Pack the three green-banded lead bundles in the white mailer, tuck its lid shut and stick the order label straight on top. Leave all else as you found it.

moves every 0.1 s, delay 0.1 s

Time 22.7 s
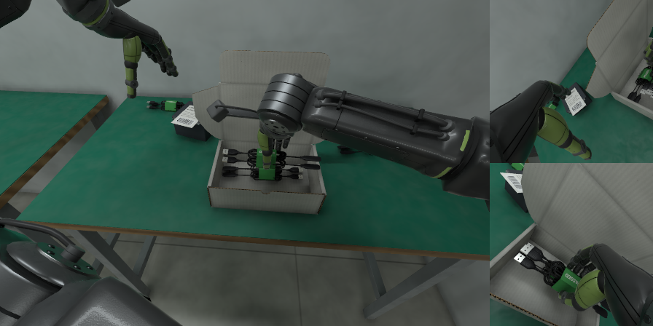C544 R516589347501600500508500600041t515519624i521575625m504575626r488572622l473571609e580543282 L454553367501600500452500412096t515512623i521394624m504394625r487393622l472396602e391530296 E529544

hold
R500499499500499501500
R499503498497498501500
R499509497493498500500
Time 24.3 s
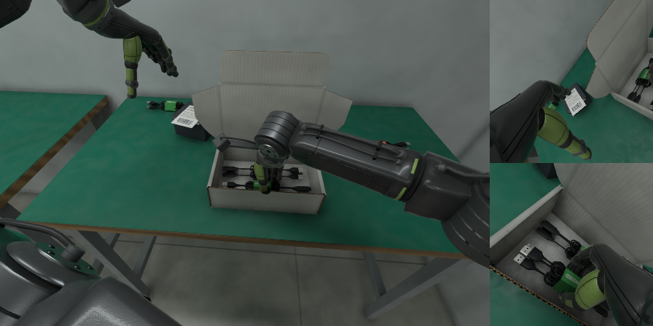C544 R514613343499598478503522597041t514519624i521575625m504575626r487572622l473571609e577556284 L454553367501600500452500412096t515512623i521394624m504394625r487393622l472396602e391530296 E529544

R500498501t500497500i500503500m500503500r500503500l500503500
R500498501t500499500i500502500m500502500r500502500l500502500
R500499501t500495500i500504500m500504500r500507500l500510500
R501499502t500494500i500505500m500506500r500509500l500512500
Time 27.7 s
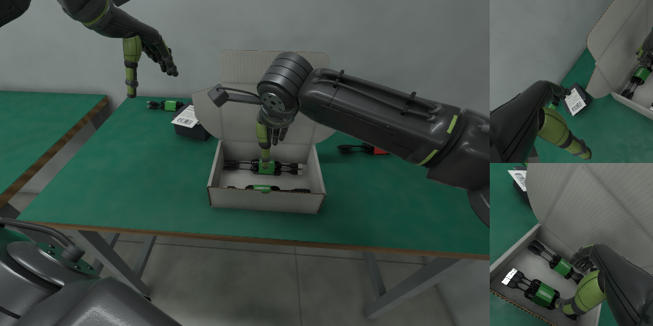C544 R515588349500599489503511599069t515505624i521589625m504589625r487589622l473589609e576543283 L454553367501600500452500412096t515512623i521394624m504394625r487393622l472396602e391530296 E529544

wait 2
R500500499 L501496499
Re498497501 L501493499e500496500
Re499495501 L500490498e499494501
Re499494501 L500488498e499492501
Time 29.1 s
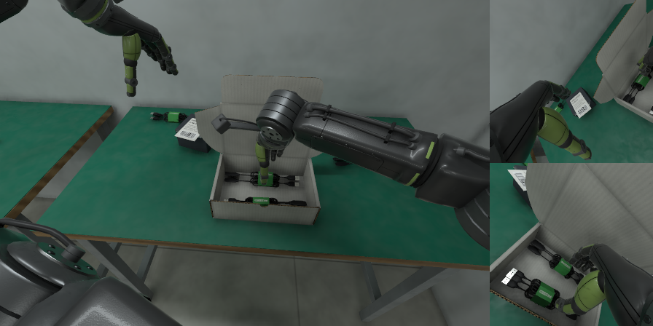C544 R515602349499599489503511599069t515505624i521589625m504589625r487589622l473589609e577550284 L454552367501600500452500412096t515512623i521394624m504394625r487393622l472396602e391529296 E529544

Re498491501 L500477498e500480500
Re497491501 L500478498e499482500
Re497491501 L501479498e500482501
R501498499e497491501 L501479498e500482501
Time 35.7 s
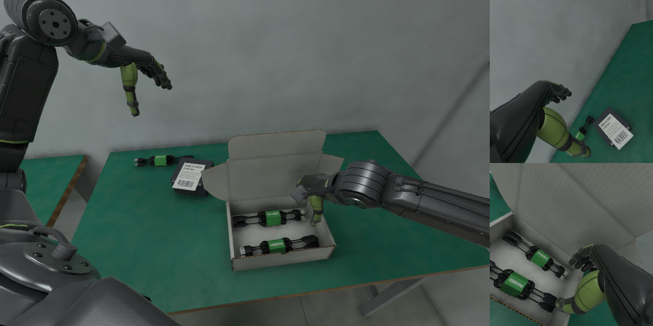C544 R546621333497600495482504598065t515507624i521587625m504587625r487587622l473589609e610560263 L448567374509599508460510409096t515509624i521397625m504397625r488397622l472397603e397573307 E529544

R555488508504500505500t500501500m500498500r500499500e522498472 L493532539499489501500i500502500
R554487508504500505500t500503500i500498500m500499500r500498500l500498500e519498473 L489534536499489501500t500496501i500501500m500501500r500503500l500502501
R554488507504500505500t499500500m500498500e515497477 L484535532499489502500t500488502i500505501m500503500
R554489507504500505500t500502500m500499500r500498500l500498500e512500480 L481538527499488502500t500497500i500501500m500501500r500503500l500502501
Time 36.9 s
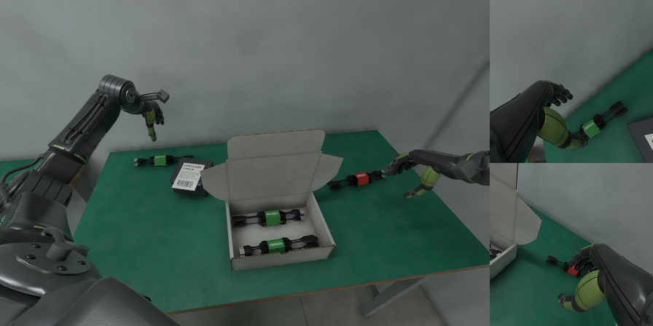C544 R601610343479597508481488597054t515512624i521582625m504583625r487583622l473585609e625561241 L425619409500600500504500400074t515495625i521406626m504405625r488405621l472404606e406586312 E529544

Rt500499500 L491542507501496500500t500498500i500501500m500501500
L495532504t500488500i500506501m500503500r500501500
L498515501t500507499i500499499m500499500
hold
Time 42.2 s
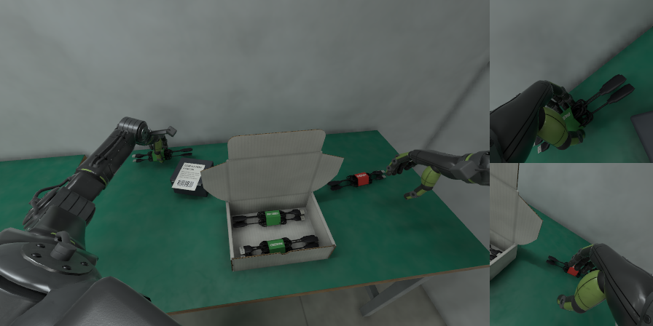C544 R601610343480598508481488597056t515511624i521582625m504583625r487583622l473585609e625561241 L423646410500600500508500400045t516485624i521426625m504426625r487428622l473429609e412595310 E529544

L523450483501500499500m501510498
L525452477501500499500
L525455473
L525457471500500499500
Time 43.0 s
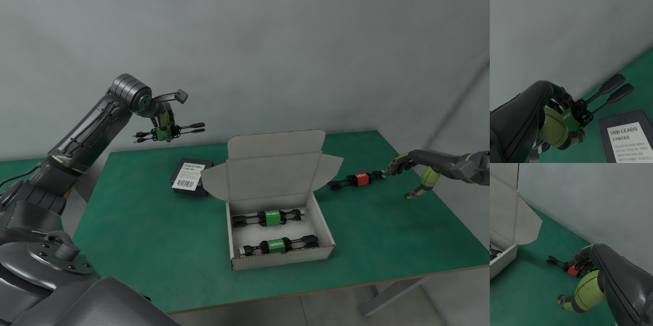C544 R601610343480598508481488597056t515511624i521582625m504583625r487583622l473585609e625561242 L443607393502600504509504400044t516485624i521426625m504426626r487428622l473431609e403587308 E529544

L526460467500500500500
L527461467e507488514
L528462466500500499500t499471493m500510497r501504499e506480516
L529464465e505473517
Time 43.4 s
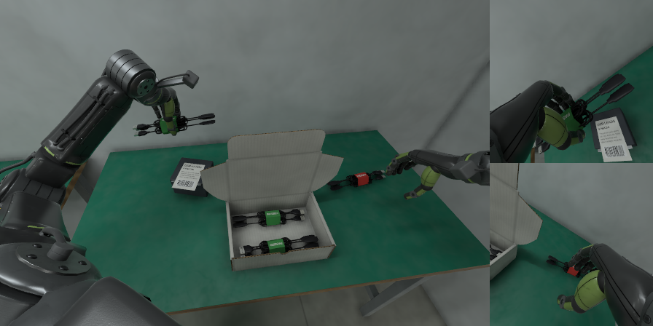C544 R601610343480598508481488597056t515511624i521582625m504583625r487583622l473585609e625561242 L455590380502600505509505401044t516485624i521426625m504426626r487428622l473431609e405582312 E529544

L530467463499499500500e510472520
L530469463e516474522
L529474466e514470519
L525481471499499500500e507462513
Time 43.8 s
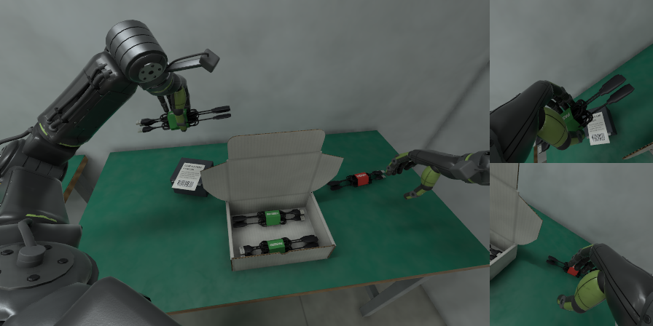C544 R601610343480598508481488597056t515511624i521582625m504583625r487583622l473585609e625561242 L468575366502600505510505401044t515485624i521426625m504426625r488428622l473431609e408571320 E529544

L522485473498499500500e504458509
Re499501502 L523487472e507459508
L525489471498499500500e512459508
L527492470e518460509
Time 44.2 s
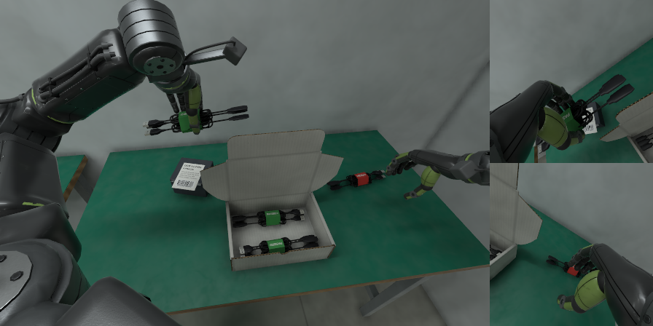C544 R601610343480598508481488597056t515511624i521582625m504583625r487583622l473585609e625561242 L478569354502600504511504401044t515485624i521426625m504426625r488428622l473431609e411555324 E529544

L531499468498498500500e525464511
L536507466498498500500e535467514
L538520470498499501500e539474514
L537530476e539479512
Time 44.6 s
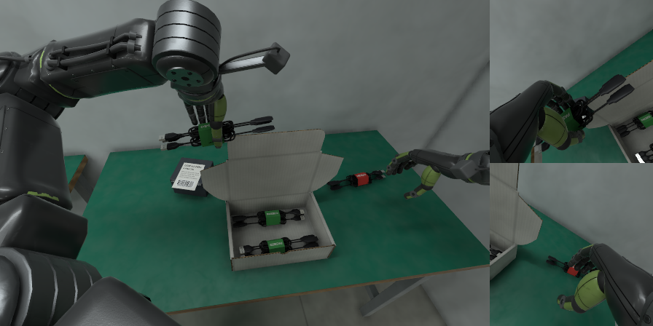C544 R601610343480598508481488597056t515511624i521582625m504583625r487583622l473585609e625561242 L491569341501600502513502401044t515485624i521426625m504426625r488428622l473431609e421539329 E529544

L533539483499499500500e538482509
L529543488499499500500e537484507
L527546492e538489506
L525547495e536503509
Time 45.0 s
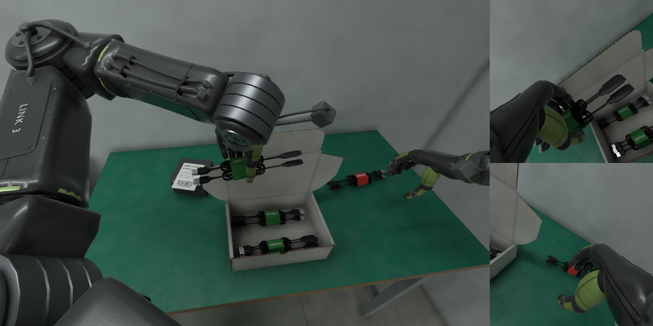C544 R601610343480598508481488597056t515511624i521582625m504583625r487583622l473585609e624561242 L506585333500600501515501401044t515485624i521426625m504426625r488428622l473431609e438530334 E529544

L523549498e534517511
L521550500499501500500e534526509
L520550501e530530508
L519550502e527531506
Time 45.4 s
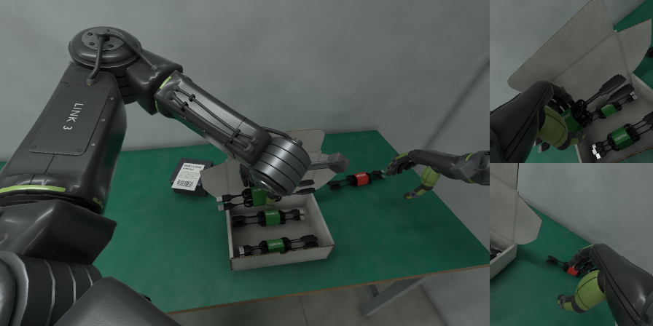C544 R601610343480598508481488597056t515511624i521582625m504583625r487583622l473585609e624561242 L516607332499600500514500401044t515485624i521426625m504426625r488428622l473431609e453535337 E529544

L515543502e523527503
L512534502e515528502
L507518501501500499500e507521501
L501506500
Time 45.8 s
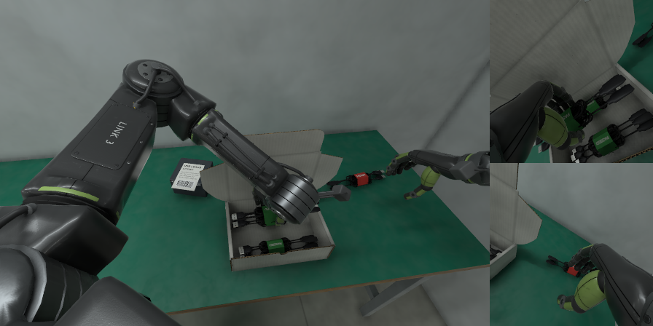C544 R601610343480598508481488597056t515511624i521582625m504583625r487583622l473585609e624561241 L523626333499600500514500401044t515485624i521426625m504426625r488428622l473431609e463548339 E529544

hold
hold
hold
hold
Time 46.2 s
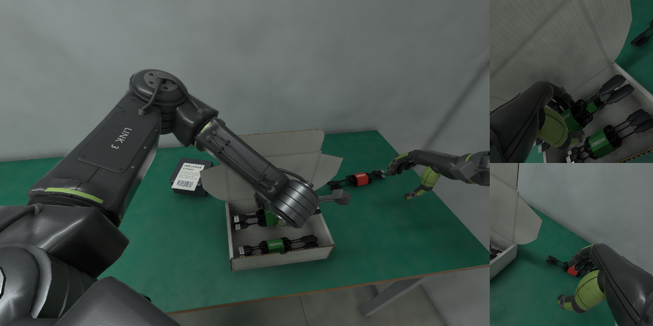C544 R601610343480598508481488597056t515511624i521582625m504583625r487583622l473585609e624561242 L524628333500600500514500401044t515485624i521426625m504426625r488428622l473431609e464550339 E529544

hold
L499500500
hold
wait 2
L501508504504502500500m501511496r500504499
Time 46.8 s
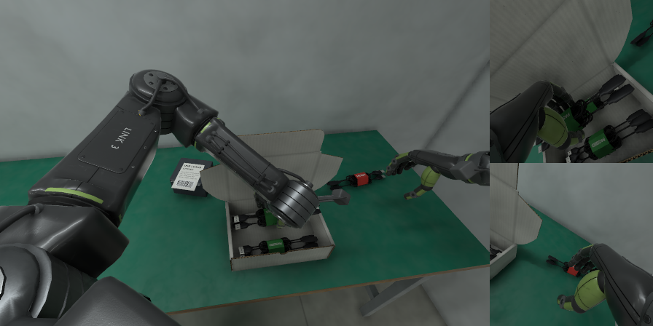C544 R601610343479598508481488597056t515511624i521582625m504583625r487583622l473585609e624561242 L524628333500600500514500401044t515485624i521426625m504426625r488428622l473431609e464550339 E529544

L502518508508503501500
L502526507508503501500
L501528504506502500500e512517498
L500528501505501500500e513518497
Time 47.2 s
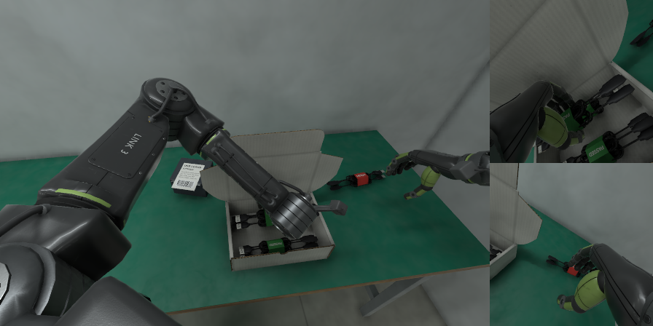C544 R601610343480598508481488597056t515511624i521582625m504583625r487583622l473585609e624561242 L525635336499600509510509401044t515485624i521426625m504426625r488428621l473431609e467555339 E529544

L499525498504500500500e511518497
L499518495e509514497
L500510494
L500507494
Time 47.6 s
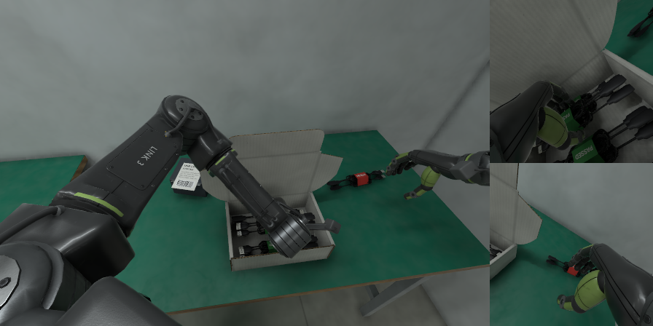C544 R601610343480598508481488597056t515511624i521582625m504583625r487583622l473585609e624561241 L525646336499599514510514401044t515485624i521426625m504426625r488428621l473431609e472562337 E529544

L500507494
L499506495
L499504497t499478496i500512498m500508498r500502500
Lt500492499i500504499m500503499r500501500
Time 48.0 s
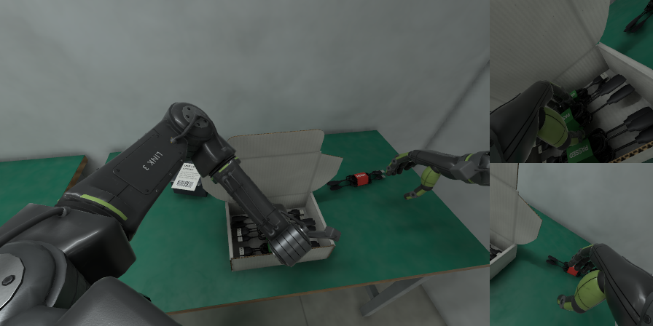C544 R601610343480598508481488597056t515511624i521582625m504583625r487583622l473585609e624561242 L525650334499599514510514401044t515485624i521426625m504426625r488428621l473431609e473565337 E529544

Lt500501500i500499500m500499500r500499500l500499500
Lt500503500i500497500m500497500r500497500l500496500
L499499500t500501500i500499500m500499500r500499500l500498500
Lt500503500i500498500m500498500r500497500l500497500
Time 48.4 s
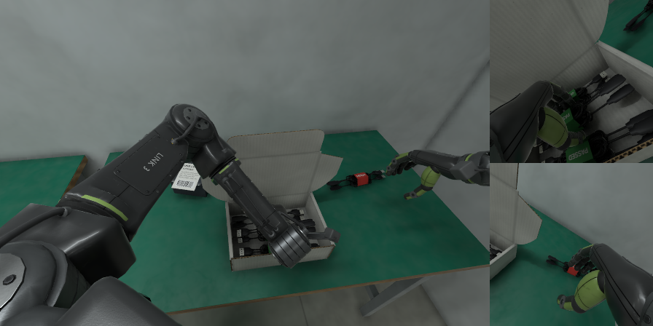C544 R601610343479598508481488597056t515511624i521582625m504583625r487583622l473585609e624562242 L525650334499599514510514401048t515487624i521424625m504424625r487427622l472429609e473565337 E529544

Lt500504500i500497500m500497500r500497500l500497500
L499499500
Lt500504500
hold
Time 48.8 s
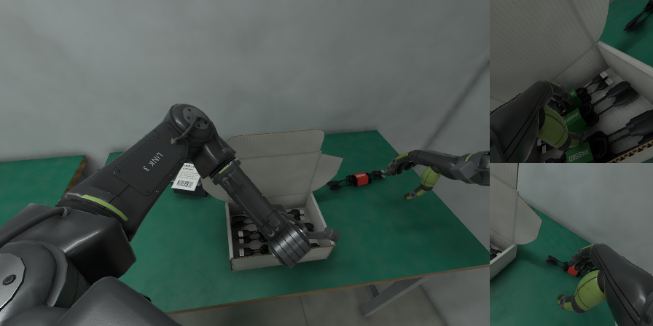C544 R601610343479598508481488597056t515511624i521582625m504583625r487583622l473585609e624562242 L525650334499599514510514401053t515488624i521421625m504421625r487423622l472426609e473565337 E529544

Lt500504500
hold
Lt500504499
L499498499
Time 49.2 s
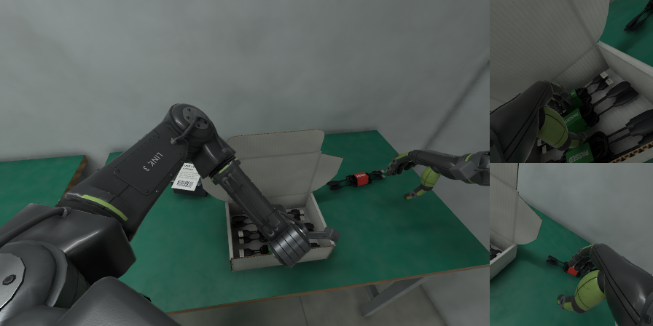C544 R601610343479598508481488597056t515511624i521582625m504583625r487583622l473585609e624562242 L525650334499599514510514401054t515489624i521421625m504421625r487423622l472425609e473565337 E529544

L499490499
L499479499t501504500
L499466500497500500500t501499501r500497500l500495500e491477504
L499458500495500500500t500496501l500494500e486470505
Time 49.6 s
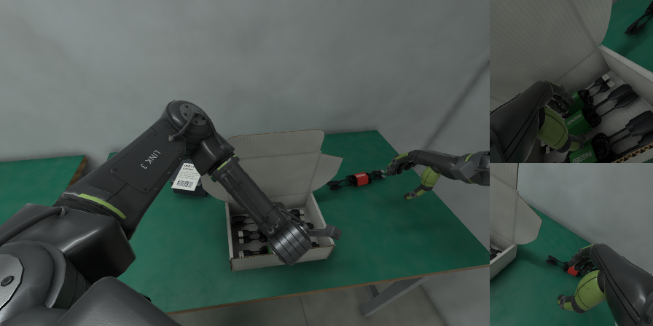C544 R601610343479598508481488597056t515511624i521582625m504583625r487583622l473585609e624562242 L525646334499599514510514401057t515493623i521421625m504421625r487423622l472425609e472563337 E529544

Re499501502 L499456500495500499500t500494501r500497500l500494500e486470503
L499461500e487475502
L499476500498500500500t500497500l500498500e494485500
hold
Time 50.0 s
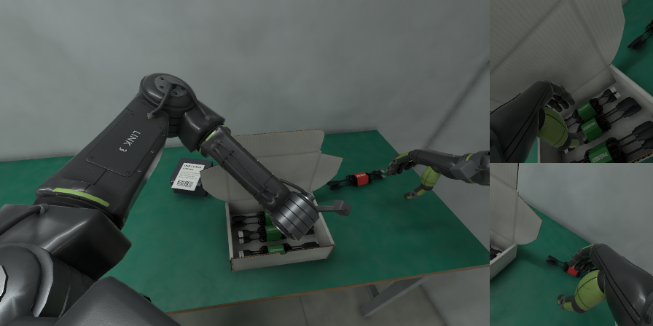C544 R601610343479598508481488597056t515511624i521582625m504583625r487583622l473585609e624562242 L525629334500600508510508401053t515488625i521421625m504421625r487420622l472419609e466551339 E529544

hold
hold
hold
R500498498 L499499499 B500500501
R502498498500501500500 B499499503
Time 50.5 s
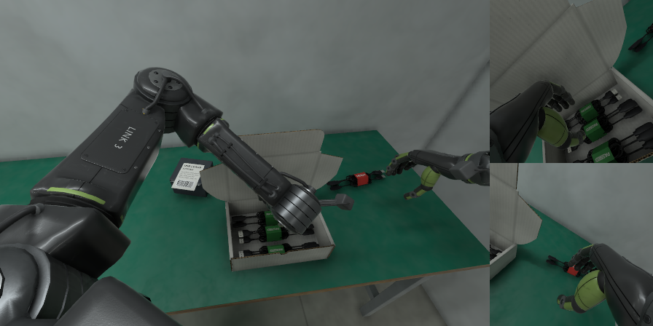C544 R601610343479598508481488597056t515511624i521582625m504583625r487583622l473585609e624562242 L525627334499600507510507401051t515487624i521421625m504421625r487420622l472418609e466549339 E529544

R503499498 B498499505
R505499497500501500500 B497499507
R507499496500502500500 B496499509
R508498496500503500500 B495498511
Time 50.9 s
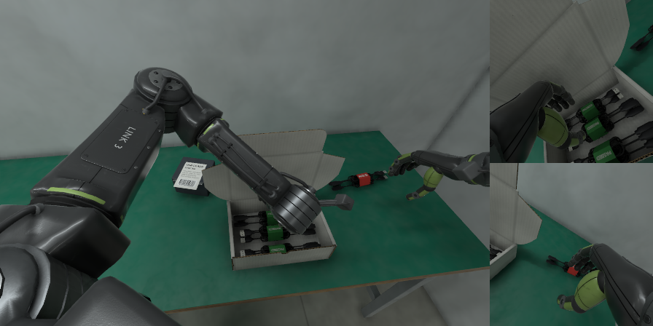C544 R602610343479598508482488598056t515511624i521582625m504583625r487583622l473585609e625562241 L525627334499600507510507401051t515487624i521421625m504421625r487420622l472418609e466549339 E529544

R510498495500503500500 B495497513
R512498495500503500500 B494497515
R513499494500503500500 B493497516
R513499494500503499500 B493497517
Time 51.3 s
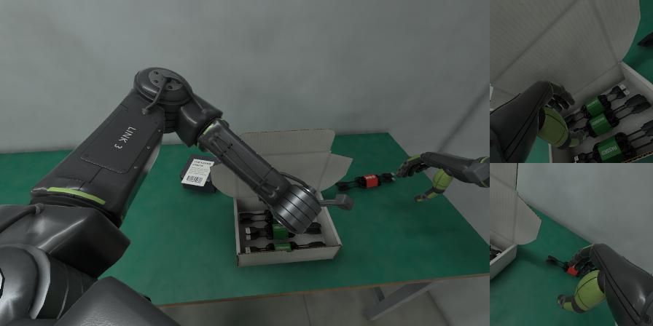C544 R607610341480597509487488598056t515511624i521582625m504583625r487583622l473585609e626562238 L525627334499600507510507401051t515487624i521421625m504421625r487420622l472418609e466549339 E529544

R514498493501504499500 B493496519
R516499493500504500500e503496492 B492496521
R517499491500504500500e503497493 B491496522
R517498490500504500500e503498492 B491496522
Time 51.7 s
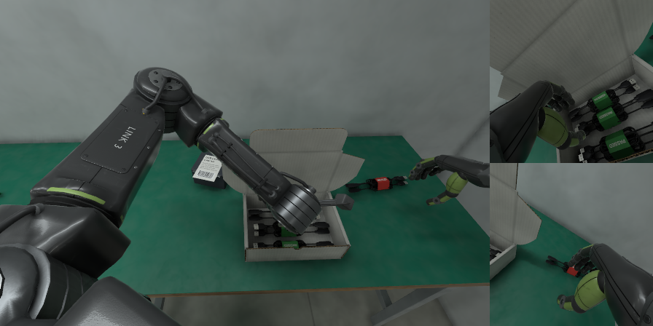C544 R614609339480598511492488599056t515511624i521582625m504583625r487583622l473585609e627560235 L525626334499600507510507401051t515487624i521421625m504421625r487420622l472418609e466549339 E529544

R517498490500505500500e503498492 B491495523
R518500490500505500500e502503491 B490495523
R518498490500505500500e502502491 B490496524
R518499489500505500500e502500491 B490496524
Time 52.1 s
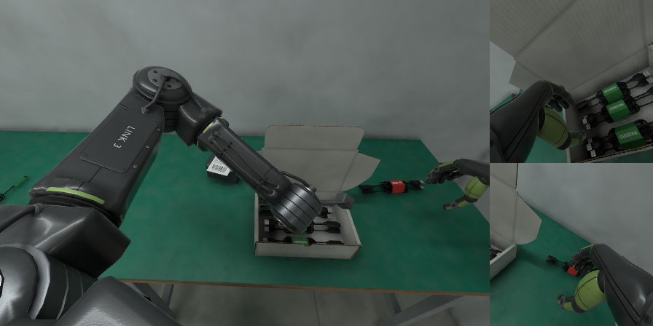C544 R622610335481597512499488599056t515511624i521582625m504583625r487583622l473585609e629560230 L525626334499600507510507401051t515487624i521421625m504421625r487420622l472418609e466549339 E529544

R516500489500504500500e502501491 B490495524
R517497489500504499500e502499491 B490495524
R517499489500505500500e502500491 B491495524
R516499489500505500500e502500491 B491496523
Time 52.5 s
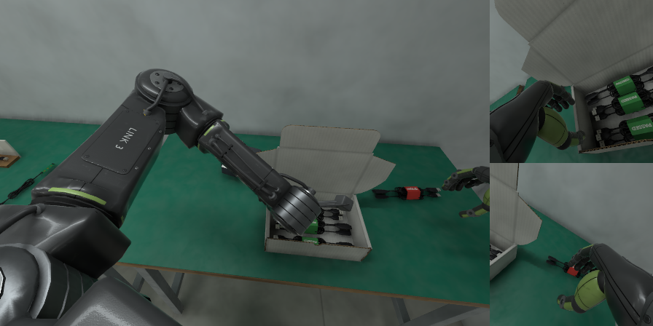C544 R630611331482598513506488599056t515511624i521582625m504583625r487583622l473585609e630561226 L525628334499600507510507401051t515487624i521421625m504421625r487420622l472418609e466550339 E529544

R515499489500504500500e502498493 B491496522
R514498489500504499500e502497493 B491496522
R513498489500504499500e501501491 B492496521
R512499489500504500500e501500492 B492496519
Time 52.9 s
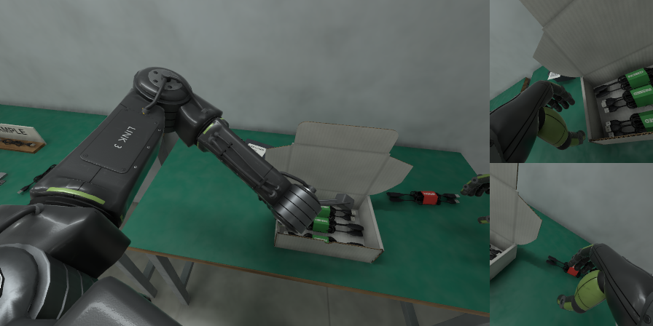C544 R637609326483597514512488598056t515511624i521582625m504583625r487583622l473585609e631559221 L525626334499600507510507401051t515487624i521421625m504421625r487420622l472418609e466549339 E529544

R512499490500504500500e501500494 B492496518
R511499491500503500500e501499495 B493497517
R509499491500503500500e501499496 B494497515
R507498493500503500500e500502495 B495497513
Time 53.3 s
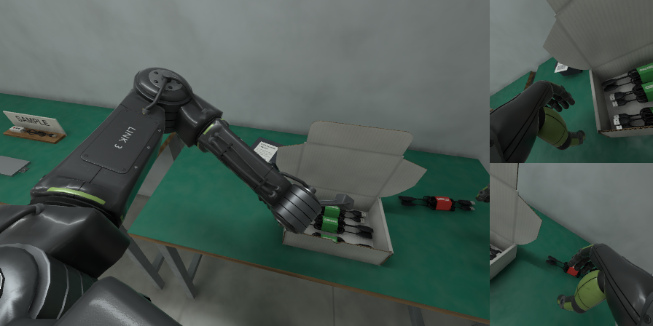C544 R643610322484597515518488598056t515511624i521582625m504583625r487583622l473585609e631559218 L525626334499600507510507401051t515487624i521421625m504421625r487420622l472418609e466549339 E529544

R505498494500502500500e500501496 B496498512
R505500494500502500500 B496499510
R503499496 B497499507
R501497496500501500500 B498499505
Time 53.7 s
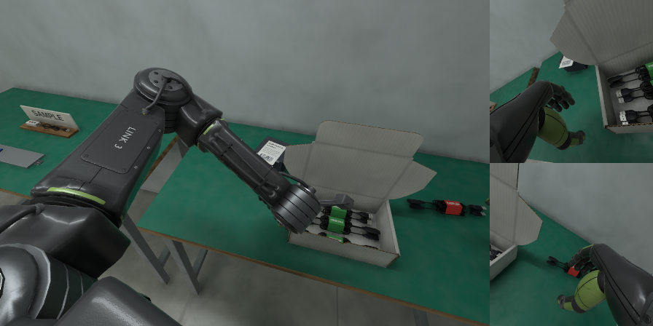C544 R646610319484597516521488597056t515511624i521582625m504583625r487583622l473585609e631559215 L525627334499600507510507401051t515487624i521421625m504421625r487420622l472418609e465549339 E529544

R501498497 B499499503
hold
hold
hold
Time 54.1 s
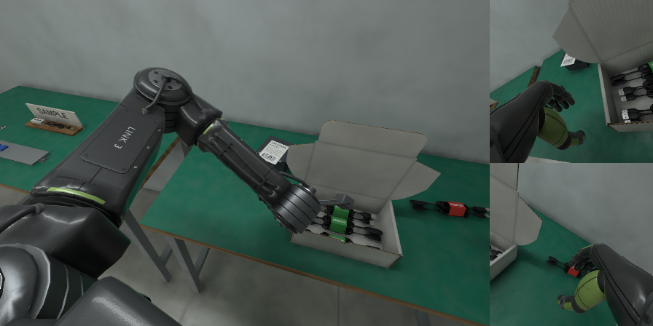C544 R647610319484597516522488597056t515511624i521582625m504583625r487583622l473585609e632559215 L525627334499600507510507401051t515487624i521421625m504421625r487420622l472418609e466549339 E529544

hold
hold
hold
E498500
E481500
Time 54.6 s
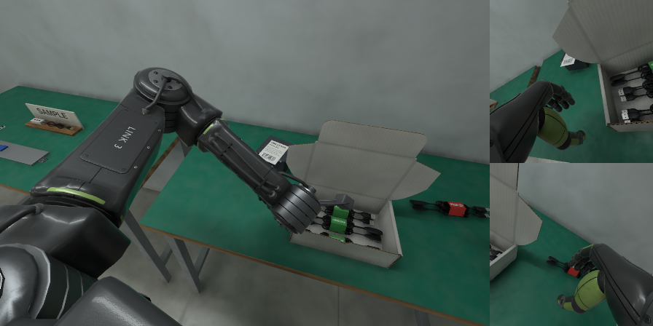C544 R647610318484597516522488597056t515511624i521582625m504583625r487583622l473585609e632559215 L525627334499600507510507401051t515487624i521421625m504421625r487420622l472418609e466549339 E529544

E452500
E420500
E400500
E399500
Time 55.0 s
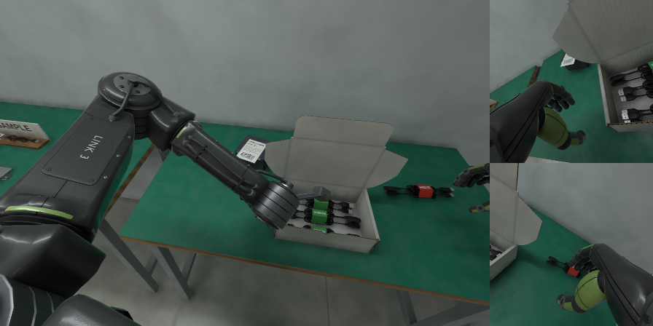C544 R632610340482597513507488599056t515511624i521582625m504583625r487583622l473585609e633559235 L508627336498600506525507404051t515487624i521421625m504421625r487420622l472418609e449549332 E520544

E420500
hold
hold
hold
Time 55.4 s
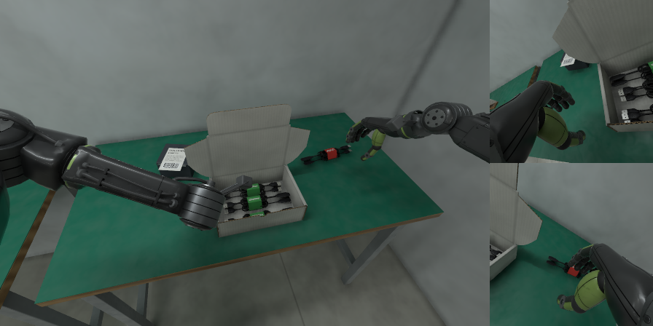C544 R583610379478597506470488595056t515511624i521582625m504583625r487583622l473585609e622559282 L470627331496600505559507419051t515487624i521421625m504421625r487420622l472418609e416549305 E498544

hold
hold
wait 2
R490499509506503500500 L497485509501501501500t500502500i500497500m500497500r500497500l500497500
R480499519512506500500 L495470519503503501500t500505500i500494500m500494500r500494500l500494500
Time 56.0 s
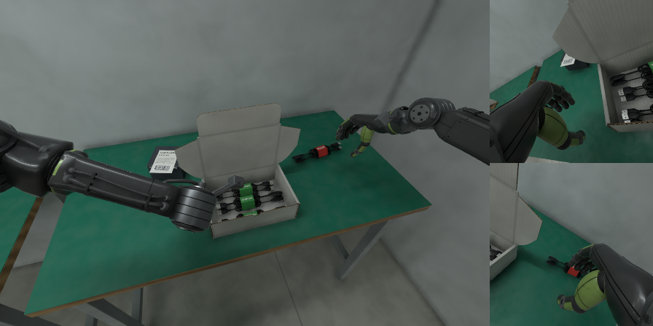C544 R580610381478597505468488594056t515511624i521582625m504583625r487583622l473585609e621559285 L467627330496600505560507421051t515487624i521421625m504421625r487420622l472418609e414549303 E497544

R474499523514507499500 L494461526504504502500
R473498524515508499500 L493459529504504502500t500505500i500495500m500495500r500496500e494475493
R472498524515508498500 L494459531504505502500t500505500i500496500m500496500r500496500l500497500e496476493
R472500524515507498500 L495459532504505502500t500505500i500495500m500495500r500495500l501499500e496479493
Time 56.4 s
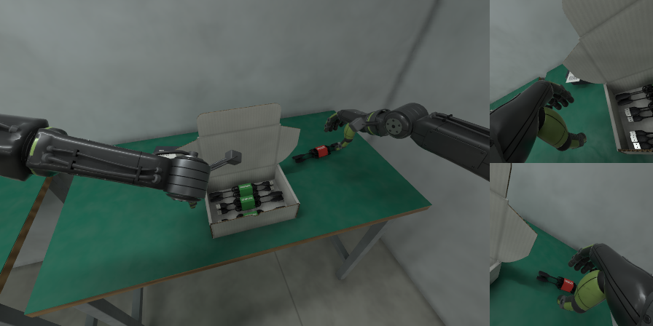C544 R571610392481595526478470593056t515511624i521582625m504583625r487583622l473585609e617561289 L465612341494599510556512418062t515491624i521415625m504415625r487414622l472412609e411540301 E497544

R472500524515507498500 L497461533505505501500t500505500i500495500m500495500r500495500l501497499e498482494
R473500524515508498500 L500462535505505501500t500505500i500495500m500495500r500495500l500495498
R475499524515509497500 L505465536505506502500t500505500i500495500m500495500r500495500l500494498
R478500522513508497500 L512469536505507502500t500506500i500495500m500495500r500495500l499494498
